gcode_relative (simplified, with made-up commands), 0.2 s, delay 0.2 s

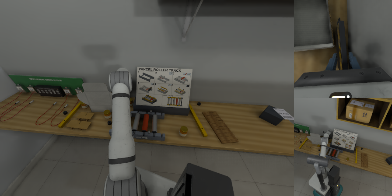R 459 -643 82, 43 -15 -89, 29 -91 29, 34. Base. Head -70 39. Camera -47 69 698, 26 -73 -63, -94 -34 0

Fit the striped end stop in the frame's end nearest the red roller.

G91 G1 X0.0 Y0.0 Z0.0 A0.0 B0.0 C0.0 S0.5
